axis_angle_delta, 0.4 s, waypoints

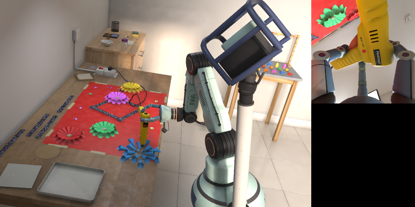R 346 -283 929, 98 17 -8, -2 51 86, 64, tips 0 -46 146, 56 31 147, -11 3 143. Base. Camera 218 1137 1722, 4 -89 -45, -99 -11 13

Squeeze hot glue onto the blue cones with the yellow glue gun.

position: 0.3 0.4 0.0; rotation: 0.93 0.36 -0.06 0.1; gripper: 4.9; thumb: 0.0 2.6 -0.7; index: -2.7 -2.0 -0.2; middle: 1.6 -1.1 -1.2
